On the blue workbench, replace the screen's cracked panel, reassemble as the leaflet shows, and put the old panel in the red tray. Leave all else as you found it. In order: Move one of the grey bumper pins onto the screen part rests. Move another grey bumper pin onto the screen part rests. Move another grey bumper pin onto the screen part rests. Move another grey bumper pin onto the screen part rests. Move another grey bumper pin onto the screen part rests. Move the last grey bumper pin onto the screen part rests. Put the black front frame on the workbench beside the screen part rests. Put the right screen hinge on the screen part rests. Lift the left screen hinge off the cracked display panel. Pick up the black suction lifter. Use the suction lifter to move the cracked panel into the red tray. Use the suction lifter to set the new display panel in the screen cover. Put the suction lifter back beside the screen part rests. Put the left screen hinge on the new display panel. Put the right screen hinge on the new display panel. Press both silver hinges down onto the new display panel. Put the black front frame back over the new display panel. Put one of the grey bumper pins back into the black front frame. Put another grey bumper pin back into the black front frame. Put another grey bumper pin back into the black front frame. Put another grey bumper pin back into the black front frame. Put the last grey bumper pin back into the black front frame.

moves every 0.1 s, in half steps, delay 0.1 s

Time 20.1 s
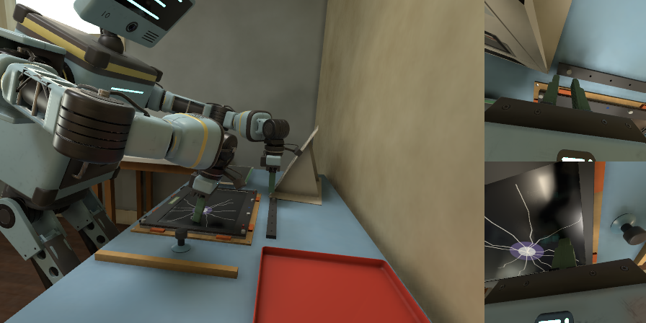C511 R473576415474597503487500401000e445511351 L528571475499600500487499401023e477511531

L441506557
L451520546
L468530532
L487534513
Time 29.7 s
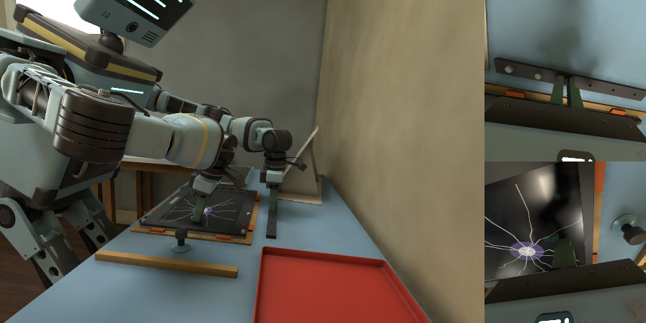C511 R473576415475597503487500401000e445511351 L527579448500600500487500401015e475513503

hold
R498518498 L502498500
R498504498 L502482500
R495486497 L498464502e510478518
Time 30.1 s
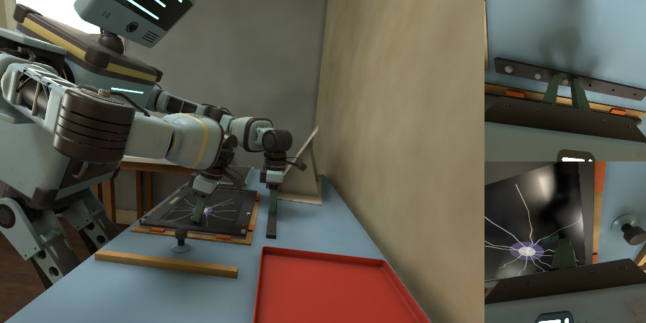C511 R473576415475597503487500401000e445511351 L527579448500600500487500401024e475513503

R482466494499500496500 L477458517501500504500
R466456487499500488524 L449466536502500508476
R442468478497500480500 L427482549501500512500
R426484472497500476500 L417498558501500514500
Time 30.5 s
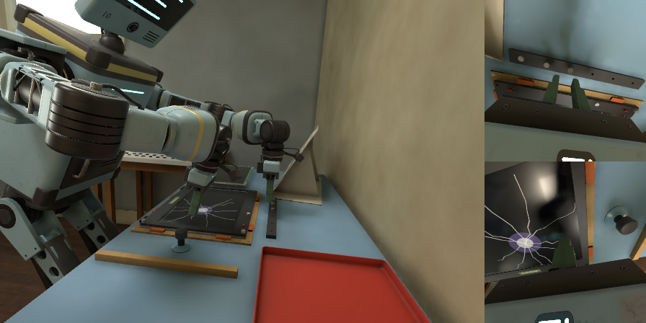C511 R469570414478598502487500401005e443508347 L522571451497600500487500401021e477510513

R420496471496500474500e451488446 L411506561502500516500
R421500477499500476500 L411506561502500516500e491516584
R426504488498498484500 L409504562502500516500e487512579
R431510495 L409504562504500516500e482514576
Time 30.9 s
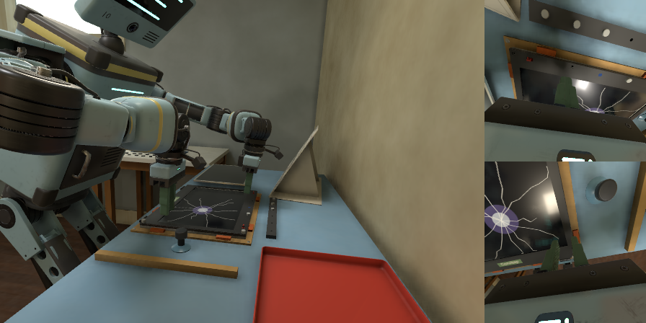C511 R453568408498600500487500401024e433506335 L504571464488599501487499401000e476514532

R445514500 L411506561504500518500e477516571
R458514504 L415510558502500518500e476514565
R476508503 L436524543501500512500
L461540525502500508500
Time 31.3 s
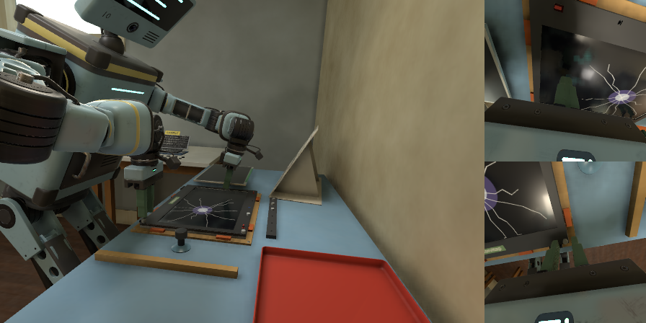C511 R441570408501600499488499401024e429508333 L486571477477597503487500401000e472517548

L484540512
L497534503
L500524500
hold
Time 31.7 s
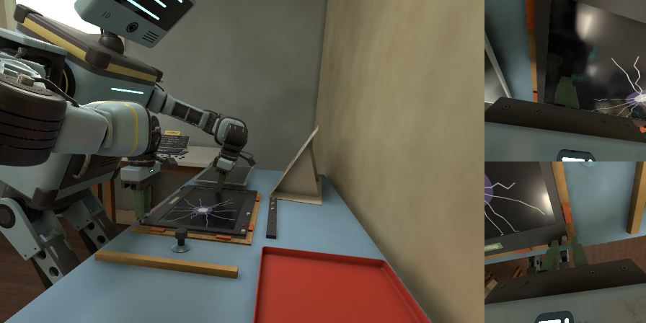C511 R440571408500600499488499401024e429508333 L481577480474597503487500401000e469520551

hold
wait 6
R504502499
hold
hold
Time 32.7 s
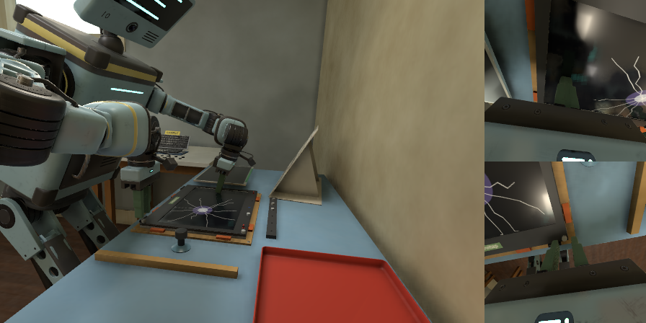C511 R440571408500600499488499401024e429508333 L481577480474596504487500401000e470520551

hold
R504508501
R504518501
R504522501
R506520501
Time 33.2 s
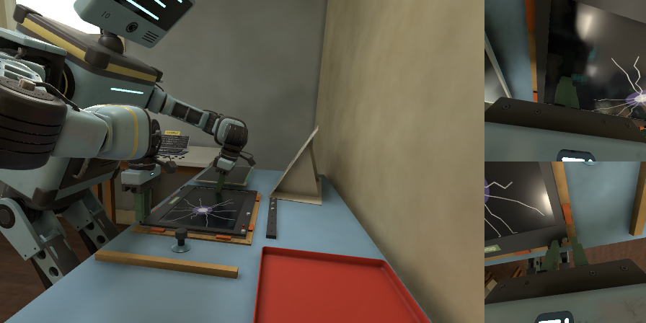C511 R440573408500600499488499401024e429509333 L481577480474596504487500401000e470520551

hold
hold
hold
R502502500500502500476
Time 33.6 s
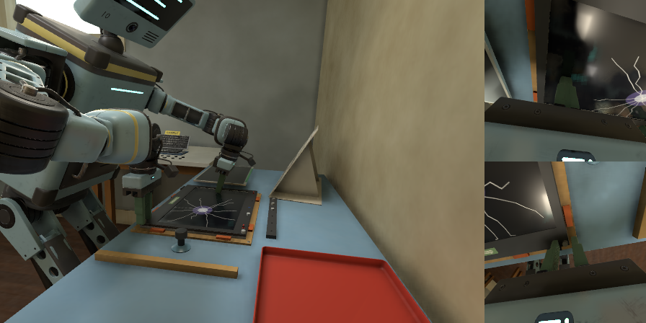C511 R441575408500600499488499401024e429511334 L481577480474596504487500401000e470520551

hold
hold
hold
R502496500
R502490500
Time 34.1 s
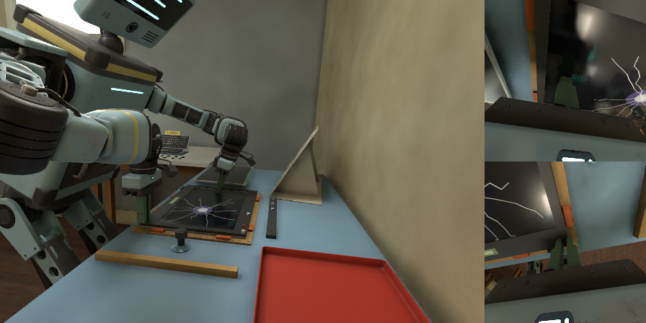C511 R441575409500600499487499401009e429511334 L481577480474596504487500401000e470520551

R502484500
R502478500
R512480499
R532486497
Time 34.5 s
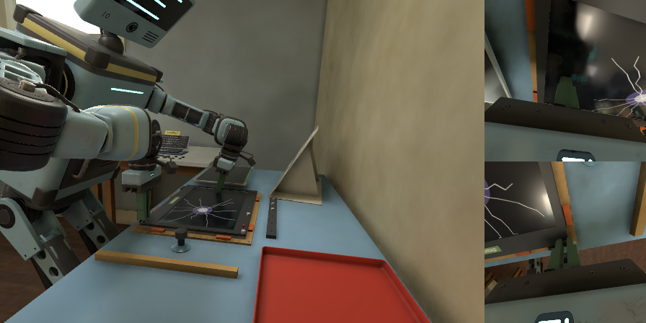C511 R441572408500600499487499401009e429509333 L481577480474596504487500401000e470520551

R558488495
R583490495
R598494498e526482517
R603498501
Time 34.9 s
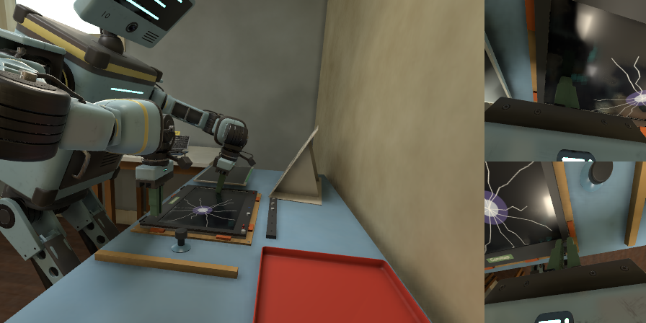C511 R454569407500600499487499401008e433506336 L481577480474596504486500401000e470520551

R603500503
R604502505
R603502503
R601502504e536494539
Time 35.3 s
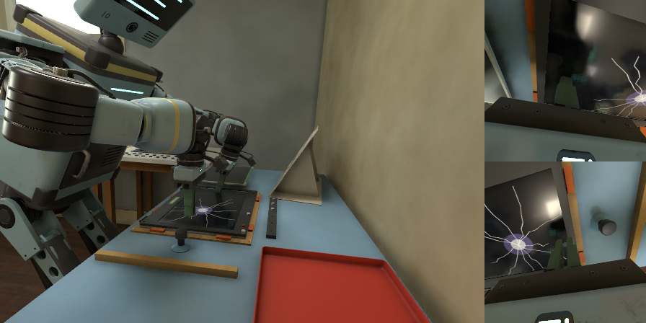C511 R473569408499600499487499401008e439505341 L481577480474596504486500401000e470520551

R603504503e539492544
R604504505
R604504505500500498500
R604502505
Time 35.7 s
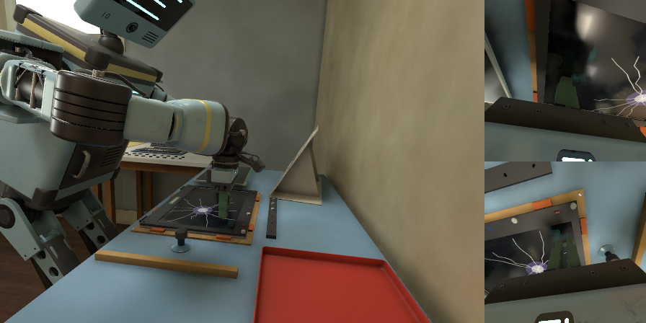C511 R497569409499600500487500401008e449505354 L481577480474596504486500401000e470520551

R603502503
R603502503
R585510503e531498571
R556522502e518502553
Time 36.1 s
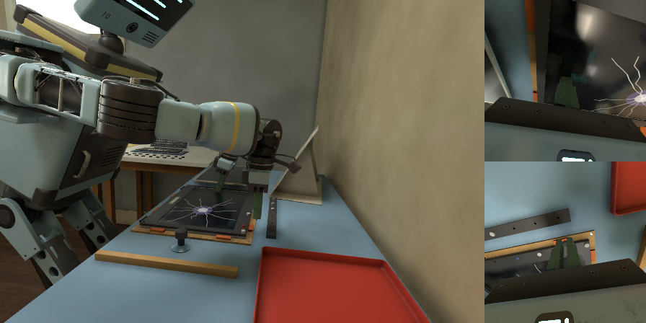C511 R516569409499600500487500401008e455505365 L481577480474596504486500401000e470520551

R531524499
hold
R504506499
hold
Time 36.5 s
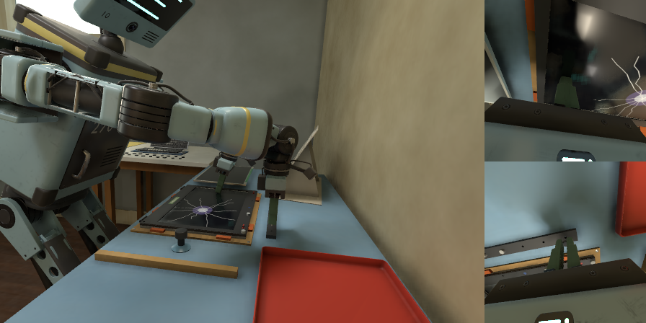C511 R523573410499600500487500401008e458506373 L481577480474596504486500401000e470520551

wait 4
R502514500
R502526500
R502528502
R502520502
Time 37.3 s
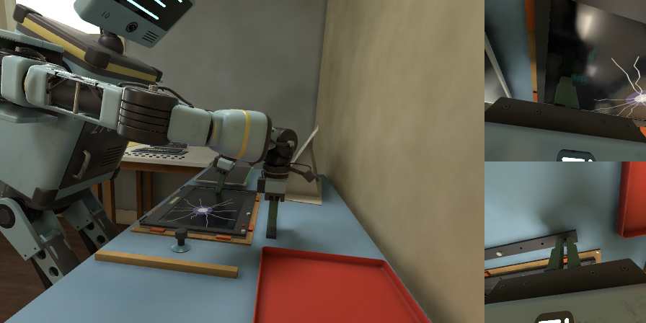C511 R523576410499600500487500401008e457508374 L481577480474597504486500401000e470520551

R502512500
hold
hold
R502502500500500500516
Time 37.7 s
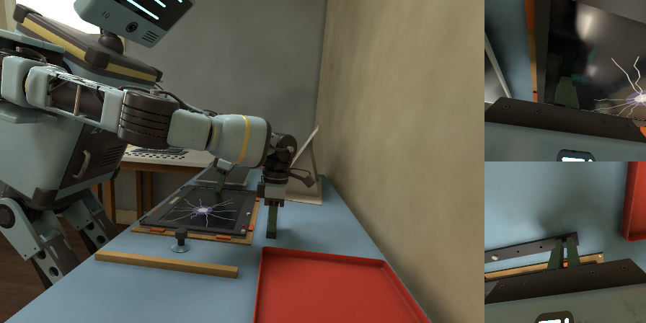C511 R523578410499600500487500401008e457509374 L481577480474597504486500401000e470520551

hold
hold
hold
R504500501
R502482500
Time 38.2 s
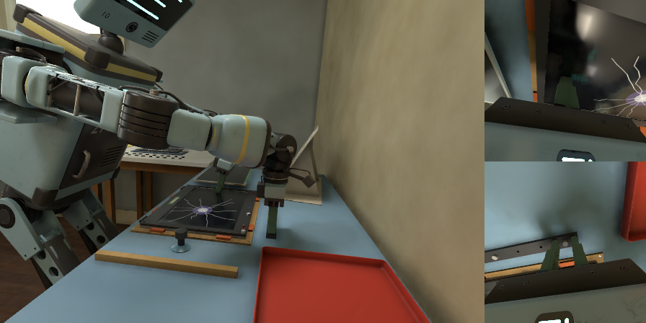C511 R523578410499600500487500401024e457509374 L481577480474597504486500401000e470520551

R495462497
R469462480
R439476467
R420492455e457488403
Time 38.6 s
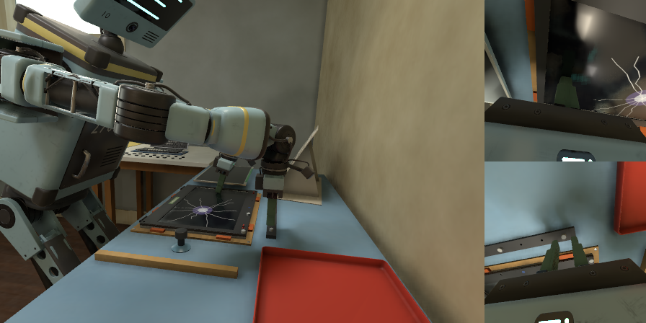C511 R520572408500600500487500401024e456506369 L481577480474597503486500401000e470520551

R420506457
R446526471
R479536488
R496528499
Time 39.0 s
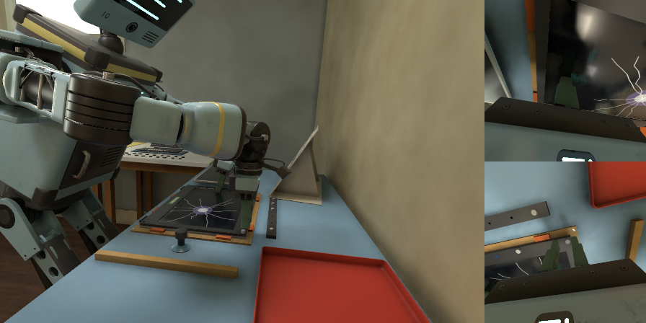C511 R505573400500600499487499401024e447506352 L481577480474597504486500401000e470520551

R502512500
hold
hold
hold
